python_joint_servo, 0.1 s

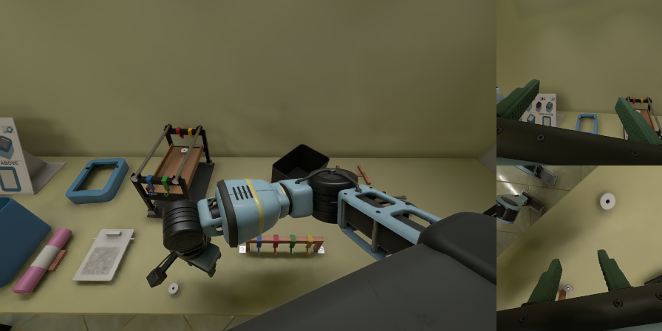R joints 82 11 -87 101 63 -93 134, 374 23 96, -1 0 -100, 71 71 -1, 52. L joints 92 111 -35 137 -108 36 27, 405 402 619, 99 -12 -7, -13 -92 -37, 110. Torso joints 459. Base. Head -20 44. Camera 158 -28 639, 68 -25 -70, -34 -94 0
right.servo_j([1.438, 0.184, -1.516, 1.755, 1.103, -1.621, 2.333])
right.gripper.move(0.052)
left.servo_j([1.603, 1.945, -0.603, 2.390, -1.889, 0.636, 0.470])
left.gripper.move(0.110)
torso.move(0.459)
base.move(0.000, 0.000, 0.000)
head.move(-0.348, 0.769)

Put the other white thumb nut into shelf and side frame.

right.servo_j([1.440, 0.048, -1.542, 1.610, 1.097, -1.591, 2.227])
left.servo_j([1.603, 1.945, -0.605, 2.391, -1.890, 0.634, 0.470])
